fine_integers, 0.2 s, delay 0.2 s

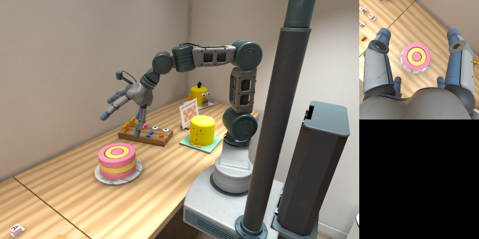R 480 108 260, 51 30 -81, 2 -94 -34, 160, tips 0 -94 157, 93 0 158, 0 93 158, -94 0 157. Base. Camera -122 658 609, 48 -77 -41, -84 -54 3
48037,10783,25998,-27033,966,-7450,16040,0,-9377,15737,9314,0,15785,0,9341,15751,-9372,0,15749,0,0,0

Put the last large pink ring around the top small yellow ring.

47491,10371,26240,-26718,955,-7817,16040,0,-9371,15741,9238,0,15788,0,9398,15703,-9365,0,15755,0,0,1
